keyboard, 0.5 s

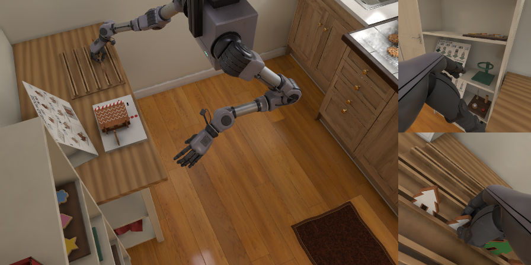R -611 1377 1540, 0 100 0, -91 0 -40, 6, tips 15 39 122, 21 58 124, 5 60 124, -11 41 64, -27 38 58. L -79 1181 756, -69 72 2, 29 25 92, 96, tips 15 12 123, 26 -105 124, 5 -106 125, -16 -106 122, -40 -102 103. Base. Camera 1425, -1 81 58, 100 1 0

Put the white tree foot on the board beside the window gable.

R> x1 thumb 0 -1 2 index 0 -2 1 middle 0 -4 2 ring 0 0 1 little 0 0 2
